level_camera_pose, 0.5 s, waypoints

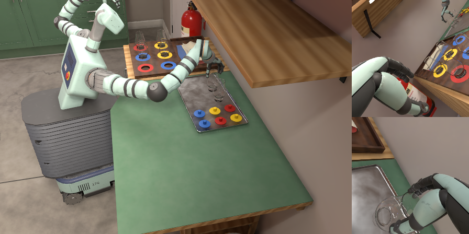R 190 838 1314, 0 100 0, 84 0 55, 62, tips 13 1 105, 18 76 106, 4 76 105. L -393 721 1888, 41 91 -9, -88 42 20, 52, tips 13 -7 105, 18 -71 106, 4 -72 106. Base. Camera 943, 0 65 76, 100 0 0
R547709579500600500584500555062t500500500i500500500m500500500 L402680722541591491412542520052t500500500i500500500m500500500 B500500500

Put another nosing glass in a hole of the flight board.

R547709579500600500584500555052t500503500i500494500m500491500 L402680722541591491411542520052 B500499500
